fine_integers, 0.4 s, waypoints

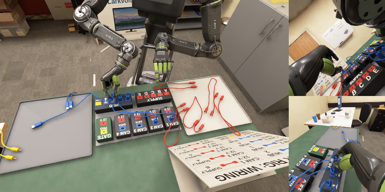R 584 -57 98, 56 28 -78, 50 -86 4, 3, tips 10 35 124, 16 60 126, 7 45 63, -10 43 56, -22 42 51. L 471 127 162, 69 26 -67, -68 -6 -73, 12, tips 15 -27 124, 15 -66 125, 6 -43 74, -10 -41 66, -21 -39 59. Base. Camera 886 176 625, -55 -14 -82, -31 95 5
58360,-5742,9813,-27400,-7575,-9849,262,989,3467,12368,1646,5996,12583,662,4461,6279,-977,4346,5586,-2155,4152,5112,47132,12684,16178,-18121,15239,-5197,1245,1494,-2729,12449,1522,-6611,12523,643,-4337,7428,-987,-4056,6562,-2146,-3947,5916,0,0,0

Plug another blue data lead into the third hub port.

58464,-5692,9603,-28274,-7608,-7666,24,1300,4386,12097,1763,4983,12270,658,4462,6267,-1028,4281,5563,-2115,4158,5124,47139,12712,16168,-18123,15240,-5196,1251,1508,-2735,12450,1548,-6624,12518,638,-4317,7472,-988,-4062,6509,-2089,-3890,5827,5,-13,0
